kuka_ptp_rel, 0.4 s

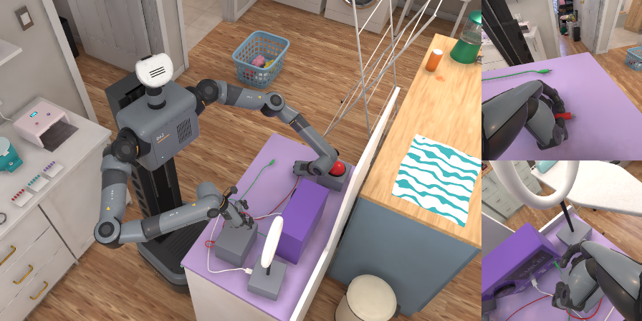R joints 51 58 -47 114 -115 65 -58, 518 0 1075, 5 82 -57, 69 -45 -57, 15, tips 17 25 108, 26 69 109, 6 44 75, -13 41 67. L joints 53 58 -76 46 -93 98 31, 471 466 849, -4 44 -90, 91 38 14, 0, tips 15 -33 107, 25 -53 109, 6 -44 67, -13 -41 59. Torso joints 727. Base. Camera 1041 -643 2421, -41 47 -78, 75 67 1

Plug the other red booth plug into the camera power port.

R: GRIP(15.7)
L: PTP_REL {A1 0.01, A2 -0.03, A3 0.00, A4 -0.06, A5 0.00, A6 0.00, A7 -0.03}
L: SET_thumb({thumb_x 7.4, thumb_y -3.0, thumb_z -1.3})
L: SET_index({index_x 0.0, index_y 2.7, index_z -3.1})
L: SET_middle({middle_x 0.0, middle_y -1.0, middle_z -1.8})
L: SET_ring({ring_x -0.1, ring_y -0.8, ring_z -1.4})
